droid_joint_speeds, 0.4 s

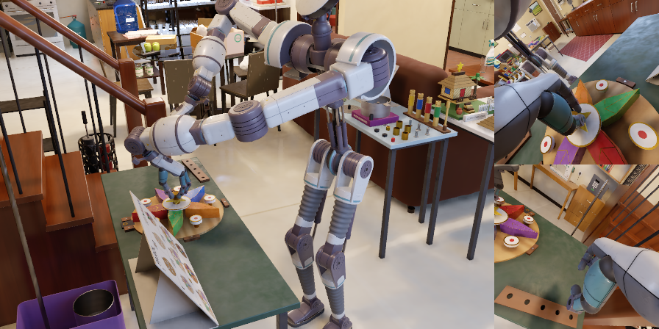R joints 46 110 -75 133 24 -36 88, 380 -541 965, 0 1 -100, 95 -32 0, 23, tips 24 28 133, 25 89 135, 8 55 93. L joints 86 -16 -98 43 97 -111 -156, 614 -222 900, -1 0 -100, 79 -61 -1, 10, tips 29 -46 151, 29 -73 153, 6 -79 155. Torso joints 547. Camera 1436 1261 1819, -56 -70 -43, -77 64 -3

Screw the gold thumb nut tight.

[0.00, 0.00, 0.00, 0.00, 0.00, 0.01, 0.00, 0.81, 0.000, 0.000, 0.000, 0.000, 0.000, 0.000, 0.000, 0.000, 0.000, 0.00, -0.01, 0.00, 0.00, 0.00, 0.00, -0.01, 1.00, -0.006, 0.001, 0.000, 0.000, -0.005, 0.002, 0.001, 0.003, -0.003, 0.000]
